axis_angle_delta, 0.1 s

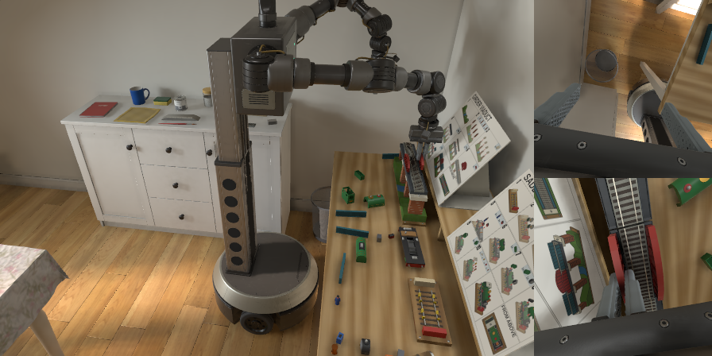R 643 -59 968, 0 0 -100, -100 0 0, 7. L 482 439 1060, 0 0 -100, 0 -100 0, 110. Base. Camera 327 -1422 1716, -17 82 -54, 98 19 -3

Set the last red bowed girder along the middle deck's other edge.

right position: 0.0 0.1 -0.1; rotation: -0.71 0.31 0.63 0.1; gripper: 0.0
left position: 0.0 0.1 -0.1; rotation: -0.81 -0.07 0.58 0.1
